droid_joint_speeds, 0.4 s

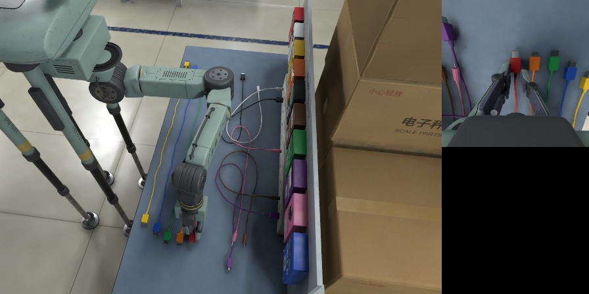R joints -8 92 84 107 -92 -85 -9, 565 -389 34, 0 -17 -99, -100 0 0, 19. Torso joints 608. Base. Camera 693 -717 975, -8 56 -82, 99 14 0

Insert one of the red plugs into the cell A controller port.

[-0.35, 0.15, -0.21, 0.23, -0.15, -0.14, -0.50, 1.00, 0.005, 0.000, 0.000, 0.000]
